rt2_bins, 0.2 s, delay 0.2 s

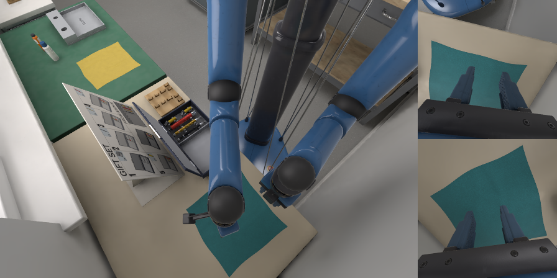R 552 -50 101, 6 1 -100, -75 -66 -5, 44. L 428 69 103, 2 0 -100, 47 88 1, 44. Base. Camera 607 -51 754, -41 -19 -89, -36 93 -3

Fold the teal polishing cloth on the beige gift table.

0 133 128 119 127 132 143 137 135 120 118 128 129 123 135 128 128 128
